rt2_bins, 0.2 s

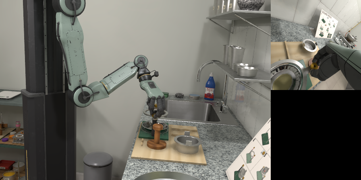R 267 368 1052, -1 2 -100, 99 -14 -2, 23, tips 19 35 148, 31 77 150, 9 77 149, -14 52 67. Base. Camera 1224 -585 1466, -74 63 -22, 64 77 5

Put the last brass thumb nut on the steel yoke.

0 128 128 129 128 128 128 236 128 123 129 128 131 129 128 130 129 128 128 128 128 128 128
